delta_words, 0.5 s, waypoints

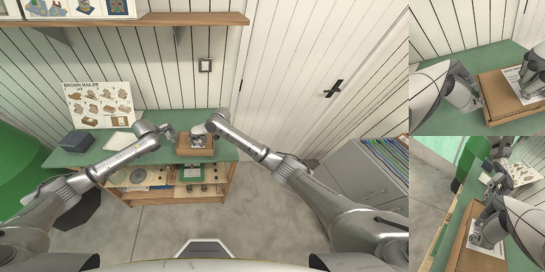R -37 612 487, 0 100 1, -98 0 19, 12, tips 15 30 134, 16 71 135, 7 47 78, -11 44 69. L -165 610 528, 43 90 -1, 6 -4 -100, 9, tips 16 -32 134, 17 -66 134, 7 -47 80, -11 -44 71. Base. Head 0 48. Camera 695, 0 74 67, 100 0 0

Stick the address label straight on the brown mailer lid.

R right 2 up 21 tipnear 1 open 14t499490500i500510501m500500501r500500502 L up 17 tipaway 0 open 29t496519500i498476501m500500500r500500501 B500500500 E500499
